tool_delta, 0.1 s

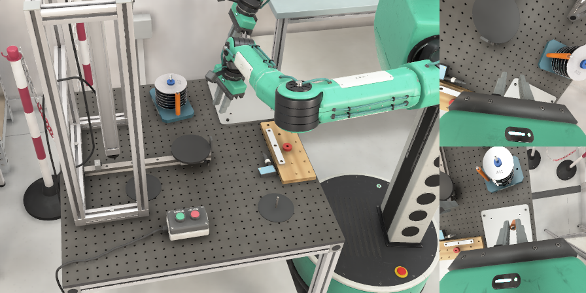R 75 1025 1477, -33 94 -8, -24 0 97, 14. L 46 1102 1263, -23 97 -1, -52 -11 85, 27. Base. Camera 1231, 3 71 70, 100 -4 0

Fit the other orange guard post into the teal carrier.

R541531515500500501494 L486473502504498482500 B500500500
